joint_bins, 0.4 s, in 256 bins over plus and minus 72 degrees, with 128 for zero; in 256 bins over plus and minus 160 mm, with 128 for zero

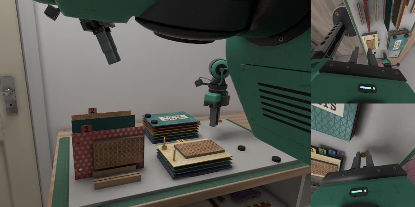R joints 68 35 -83 99 -108 87 34, 570 -139 921, 0 1 -100, 50 -87 -1, 16. L joints 105 69 -93 122 119 -86 120, 437 264 1176, -15 -34 -93, 92 -40 0, 28. Torso joints 721. Base. Camera -116 355 1211, 91 -33 -26, -34 -94 2

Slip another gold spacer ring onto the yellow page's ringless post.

128 116 127 140 127 135 151 28 128 128 128 128 128 128 128 65 128 128 128 128
